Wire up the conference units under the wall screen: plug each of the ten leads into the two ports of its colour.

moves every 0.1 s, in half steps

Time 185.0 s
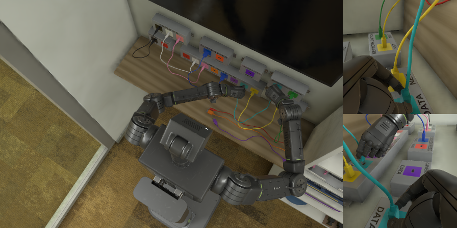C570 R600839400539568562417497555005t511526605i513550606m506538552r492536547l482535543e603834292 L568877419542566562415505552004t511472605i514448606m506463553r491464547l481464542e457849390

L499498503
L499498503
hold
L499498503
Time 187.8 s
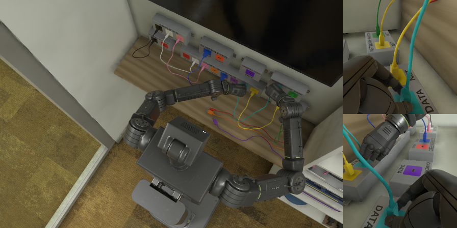C570 R600839402538569562416499554004t516527604i514549605m506538552r492536547l482535543e603833296 L570877421541567562416503554003t512471604i513448606m506463553r491464547l482465542e461845393

Rt501530485
hold
R511504514500500500500
R507504507496496498500t501531485i506469482 L504504507499496498500t503468484i506532483
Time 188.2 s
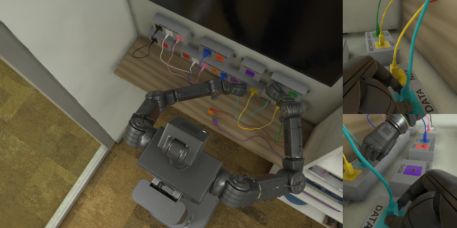C570 R601839402538569562415499553004t516527604i514550606m506538552r492536547l482535543e603833297 L570877421541567562416503553003t512471604i513448606m506463553r491464547l482465542e461845393

R504502500495490496500 L502502503499494498500
R505502497495490496500 L503502501499494498500
R506502499496494498500 L501502502501494497500
R507502503 L503502505
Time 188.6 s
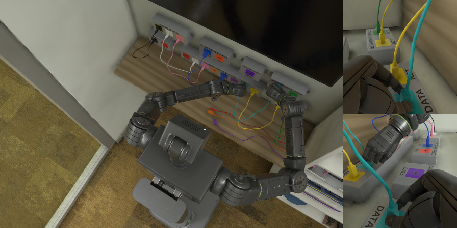C570 R601839401537570561413502549004t516527604i514550606m506538552r492536547l482535543e604832296 L570877421540566563414504551003t512471604i513448606m506463553r491464547l482465542e461847391

R509502511 L505502511
R514502519 L510502520
R519504526 L511504526
R519506526500500500500 L511506526
